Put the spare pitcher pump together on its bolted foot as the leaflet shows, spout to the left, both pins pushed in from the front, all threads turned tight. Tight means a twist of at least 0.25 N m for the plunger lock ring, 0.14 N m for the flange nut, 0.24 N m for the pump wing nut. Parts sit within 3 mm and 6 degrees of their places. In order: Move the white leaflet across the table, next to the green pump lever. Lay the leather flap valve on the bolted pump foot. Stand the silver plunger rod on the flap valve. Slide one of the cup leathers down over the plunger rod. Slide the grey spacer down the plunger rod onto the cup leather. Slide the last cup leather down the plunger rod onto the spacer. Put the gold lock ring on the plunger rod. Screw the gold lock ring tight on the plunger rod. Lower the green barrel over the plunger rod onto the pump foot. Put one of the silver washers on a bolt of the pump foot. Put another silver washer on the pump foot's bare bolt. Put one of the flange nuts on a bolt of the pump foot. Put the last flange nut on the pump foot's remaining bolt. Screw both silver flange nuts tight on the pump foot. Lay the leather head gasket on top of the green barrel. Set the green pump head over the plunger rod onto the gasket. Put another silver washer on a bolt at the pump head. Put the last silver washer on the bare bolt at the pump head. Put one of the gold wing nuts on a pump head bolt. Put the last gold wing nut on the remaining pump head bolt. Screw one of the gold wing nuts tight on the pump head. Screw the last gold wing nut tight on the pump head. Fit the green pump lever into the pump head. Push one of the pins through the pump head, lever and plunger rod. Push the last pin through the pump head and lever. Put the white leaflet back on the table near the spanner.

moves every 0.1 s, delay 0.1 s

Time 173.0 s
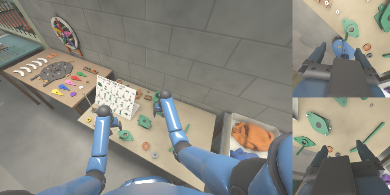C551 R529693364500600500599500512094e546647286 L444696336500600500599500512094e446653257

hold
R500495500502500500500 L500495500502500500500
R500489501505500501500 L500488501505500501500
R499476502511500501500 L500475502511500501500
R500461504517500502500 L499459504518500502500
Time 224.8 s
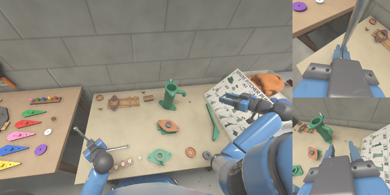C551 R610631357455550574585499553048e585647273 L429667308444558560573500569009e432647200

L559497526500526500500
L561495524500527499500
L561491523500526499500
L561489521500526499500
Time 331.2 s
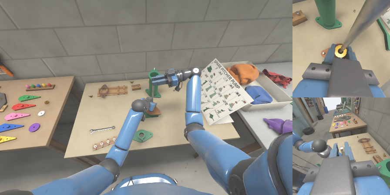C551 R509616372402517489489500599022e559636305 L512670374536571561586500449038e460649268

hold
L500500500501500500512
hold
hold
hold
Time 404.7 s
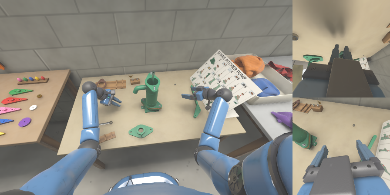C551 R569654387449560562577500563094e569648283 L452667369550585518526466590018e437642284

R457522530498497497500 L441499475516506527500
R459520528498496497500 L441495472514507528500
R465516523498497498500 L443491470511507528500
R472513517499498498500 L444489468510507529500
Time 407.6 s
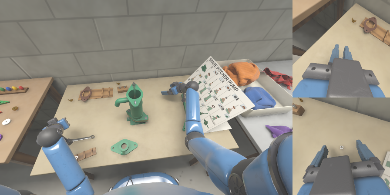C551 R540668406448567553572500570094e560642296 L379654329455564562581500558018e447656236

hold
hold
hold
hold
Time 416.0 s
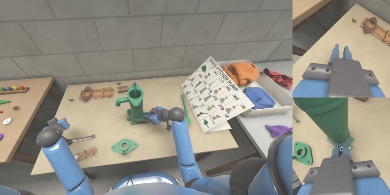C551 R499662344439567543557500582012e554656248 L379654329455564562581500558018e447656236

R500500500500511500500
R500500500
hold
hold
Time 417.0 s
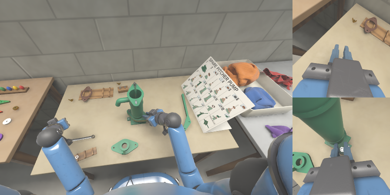C551 R500662345445567551568500574018e555655246 L379654329455564562581500558018e447656236

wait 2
L508500503501503500500
L519500506502507500500
L534501510504512501500
L547502514505517501500
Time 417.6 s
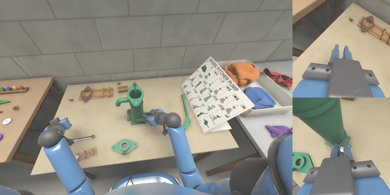C551 R500662344445567550568500574018e555655246 L384654330458563565584500554018e448656235

L556501516506520500500
L560501517507521500500
L561502517507521500500
L561503516507522500503
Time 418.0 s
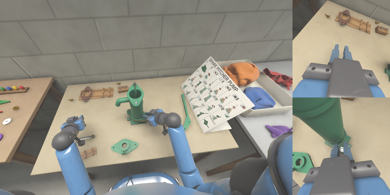C551 R500662345445567551568500574018e555656246 L407655337478557580596497528018e452655225

L562503516507522500500
L562503516508522500505
L562503516508522499500
L561501515508522499500
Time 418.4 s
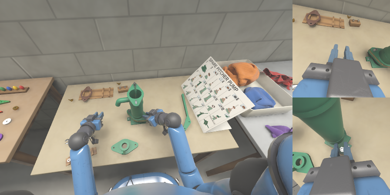C551 R500662345445567551568500574018e555656246 L434656345506548588600496496023e451654220

L560499512507521500500
L557498510507520500500
L547499508506517500500
L536501507504512500500
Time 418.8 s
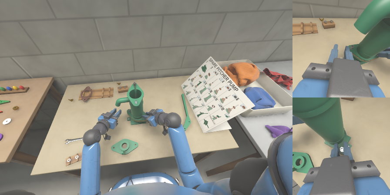C551 R500662345445567551568500574018e555655246 L463656351536537586592499462023e447655224

L524503507502507500500
L513503506501504500500
L504502503
hold
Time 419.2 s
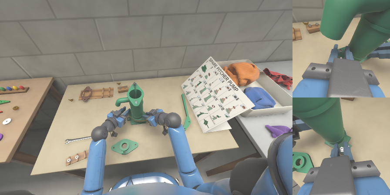C551 R500662344445567551568500574018e555655246 L472657353544535583588500453023e447655227

hold
hold
hold
R504494496
R509489492
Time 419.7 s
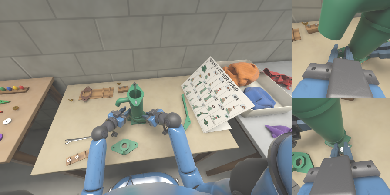C551 R500662344445567550568500574018e555655245 L472658354544535583588500453023e447655227

R511486490500497501500
R510486491499492501500
R503495500499482503500
R495502508500473506503
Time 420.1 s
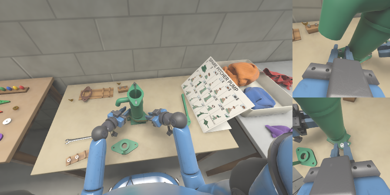C551 R504656341440566545560501580018e554656248 L472657354544534583588500453023e447655227

R494502507501470508500
R496499502502469508505
R499498500503470509500
R501497501503471509500
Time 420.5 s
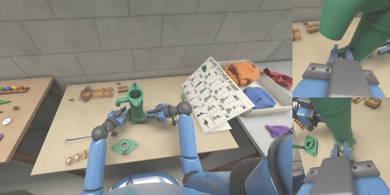C551 R502657343421558517524504597023e553655260 L472658353544535583588500453023e447655227

R503497504503475508500
R504498505503481506500
R501502501501488503500
R497505497500493501500
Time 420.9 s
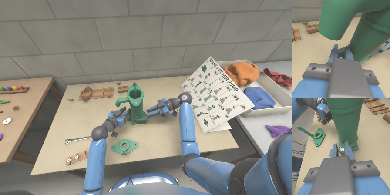C551 R503656344413547486484500599023e554651276 L472658353544535583588500453023e447655227

R497504496
hold
hold
L501500500
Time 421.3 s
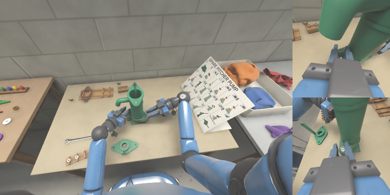C551 R502657343414547482479500598023e554651277 L472658354544535583588500453023e447655227

hold
hold
hold
R497503500500499500497 L501503503500500499497
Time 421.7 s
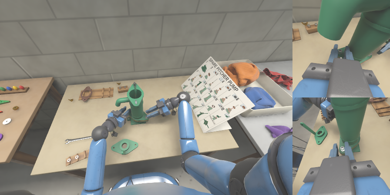C551 R502657343414547482480500598023e554651277 L472658354544535583588500453023e447655227

R493507499500499500496 L503506507500500499496
R492509499 L504507508
R493508499 L504506507500500500495
R496504499500500500495 L502504503
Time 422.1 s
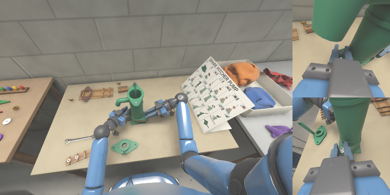C551 R500660343414547481478500598019e553651276 L473660356544534583588499453014e447655229

L500501501500500500495
R500500500500500500495 L500500500
hold
R500500501
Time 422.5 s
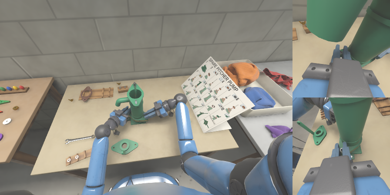C551 R499661343414547481478500598012e553651276 L474661357544534583588499453012e447655230

L500500500500500500497
R500500501500501500497 L500500500500500500497
R500500501500502500497 L500500500500501500497
R500500502500508500497 L500500500500508500497
R500500502500516500497 L501501500500516500505
R499500503500526500505 L502501499500525500500
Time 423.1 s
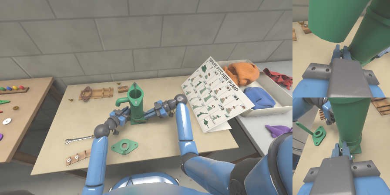C551 R499661343413547485484500599012e553652274 L474661357549534580586499448012e447655231

R500501504500534500500 L502501499500533501500
R500501504500536499500 L502501499500536501500
R500501504500536499500 L502501498500536500500
R501501504500537500500 L502501498500536500500
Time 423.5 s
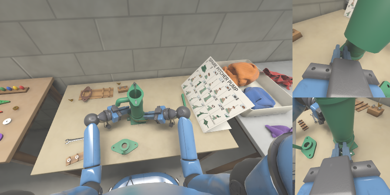C551 R499661344418548533537500593012e554656246 L475661356583534544546500411012e442653257

R502501503500535501510 L501501498500535500510
R501501502500528501507 L500500499500528500507
R501500502500520500500 L500500499500519500500
R500500501500510500500 L500500500501510501500
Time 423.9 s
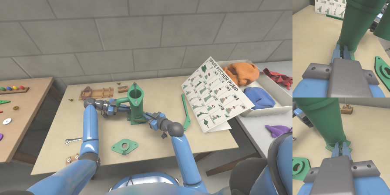C551 R500661345441547565574499568012e559654234 L475661355594533503503500400012e438646276

R499500500500501501500 L500500501501501501500
R499500499499492501500 L500500500500492500500
R499500498499484500500 L500500500500483500500
R498500498500474500500 L500500502500474500500
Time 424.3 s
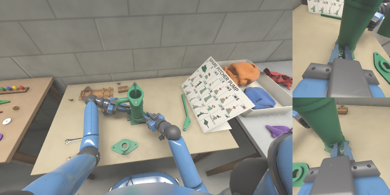C551 R500661345443547567576500565019e560654233 L475661355594534500499500400019e437645277

R498500498500467500500 L500500503500467500500
R499499498500464500500 L499500503500463500500
R499499497500463500500 L499500503500463500500
R499499497500462500500 L499500502500463499500
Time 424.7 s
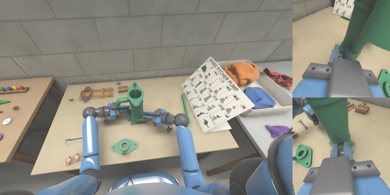C551 R499661344419547535540500592019e554656247 L475661356584534542545500411019e443654254

R500499497499464500495 L498500502500464499495
R500500498499471500500 L498500501500471500500
R500500498500479499500 L498499500501479500500
R500500500500489499495 L499499500501489500500
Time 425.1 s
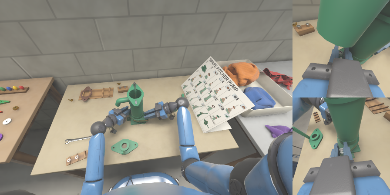C551 R499661343412546490488500599015e553653271 L474661357552535578583499444019e447655233

R500500500500498499500 L500500500500498500500
R500500502500508500500 L501501500499507500495
R500501502500517500500 L501501500500516500500
R499501503500526499497 L502501500500526500500
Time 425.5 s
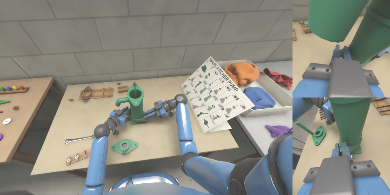C551 R499661343412547488487500599012e553653270 L474661357551534579584499446012e447656233

R499501504500534499497 L502501499500533500500
R500501504500537500497 L503501499500536500497
R500501504499537500497 L502501499500537500497
R501502504499537500497 L502501498501537500497
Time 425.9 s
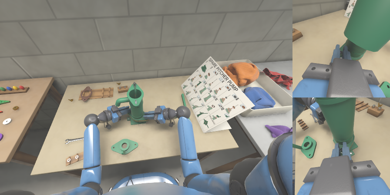C551 R499661344416547527530500595012e553656252 L474661357580534550553499415012e444655250

R502502503500535500510 L501501498501535501510
R502501502500528501507 L501501499500528501507
R501501501500520501500 L500500499500520500500
R500500501500511500500 L500499500501510500500
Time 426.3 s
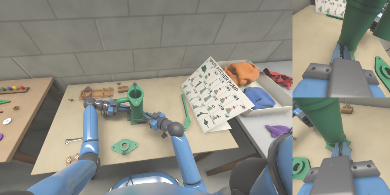C551 R500661345440547565573500568012e559654234 L475661355594534504504500400017e438646276

R500500500500502500500
R500500499500492500500 L500500500500492500500
R499501498499484500500 L500500501500483500500
R498500499499474500500 L501501502500474500500
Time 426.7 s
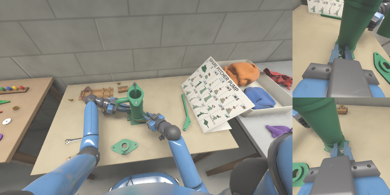C551 R500661345443547567576499565019e560654232 L475661355594534500500500400019e437645277

R497500498500466501500 L500501503499467500500
R498499498500464501500 L499500503499463500500
R499499497500463500500 L499499502500463500500
R500499497500462500500 L499500502500463500500
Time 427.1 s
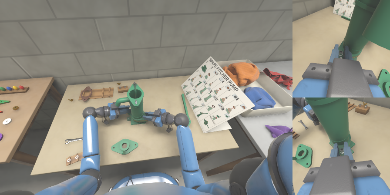C551 R499661344417547529533500594019e554655254 L475661356580535548552499414019e444655248

R500499497500464500495 L498500502500464500495
R500500498499471499500 L498499501501471500500
R500500498499479499500 L498499500501480500500
R500500499500489500495 L499500500501489500500
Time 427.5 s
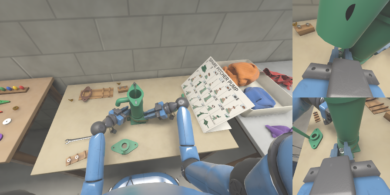C551 R499661343413547486484500599015e553652275 L474661357549535580585500448014e447655231

R500500500500498500495 L500500500501497500495
R500500502500508499500 L501500500500507500500
R499500502500517499500 L501501500500517500500
R499500503500527500497 L502501500500526500500
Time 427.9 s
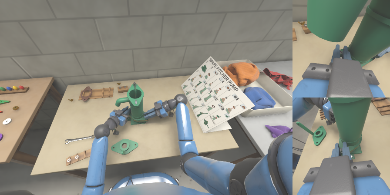C551 R499661343413547488486500599012e553653270 L474661357551534579584500446012e447656233

R499501504500534500497 L502501499500533500497
R500501504500537500497 L502501499500536500497
R500501504500537500497 L502501499500537500497
R501501504499537500505 L502501498500537500497
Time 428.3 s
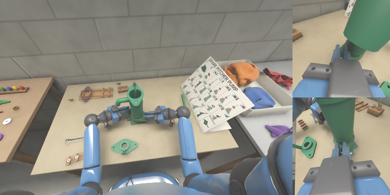C551 R499661344418547533537500593012e554656246 L474661356583534544547500412012e442653257

R501501503499535500510 L501501498501535500510
R501501502500528500507 L500500498501529500507
R501501501500519500500 L500500499500520500500
R500500500500510501500 L500500500500510501500
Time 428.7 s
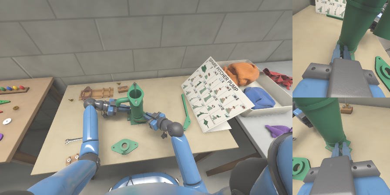C551 R500661345443548567576500565022e560654233 L475661355594533500500500400012e437644279

hold
L500499499500500500500
hold
hold
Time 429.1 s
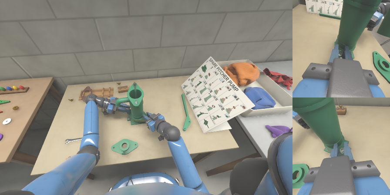C551 R500661345447547570580500560019e561654232 L475661355594534495495500400019e437644280

hold
hold
hold
R499500500500492500500 L500500500500492500500
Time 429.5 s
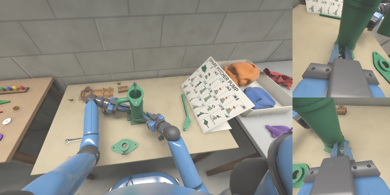C551 R500661345446547570580500561019e561654232 L475661355594534495495500400019e437644280

R499500500500483500500 L500500501500483500500
R499500499500474500500 L501501502500474500500
R498500497500467500500 L500500503500467500500
R498499497500464500500 L499500502500464500500
